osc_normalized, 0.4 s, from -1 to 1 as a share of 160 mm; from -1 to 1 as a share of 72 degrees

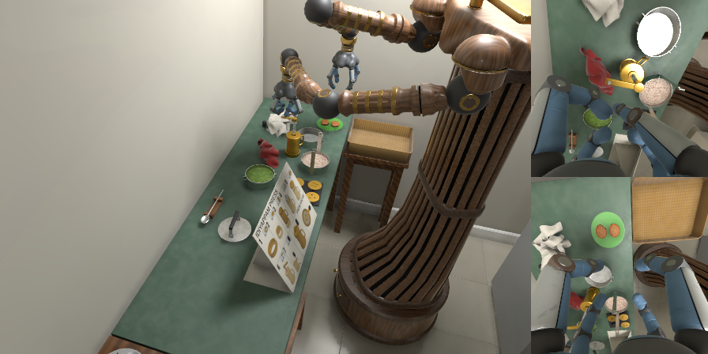R 330 -526 308, 0 0 -100, -40 91 0, 83, tips 0 -51 179, 51 0 179, 0 51 179, -51 0 179. L 618 -307 255, 0 0 -100, -75 -66 0, 6, tips 0 -6 175, 29 0 136, 0 -32 136, -31 0 134. Base. Camera 685 1341 1246, 1 -76 -65, -100 -3 1

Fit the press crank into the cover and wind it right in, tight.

[0.000, 0.000, 0.000, 0.000, 0.000, 0.000, 0.15, 0.000, 0.000, 0.000, 0.000, 0.000, 0.000, 0.000, 0.000, 0.000, 0.000, 0.000, 0.000, -0.004, -0.010, -0.060, 0.000, 0.000, 0.000, 0.85, 0.000, 0.021, 0.011, 0.010, -0.001, -0.026, 0.000, 0.000, 0.000, 0.000, 0.000, 0.000, 0.000, 0.000, 0.000]
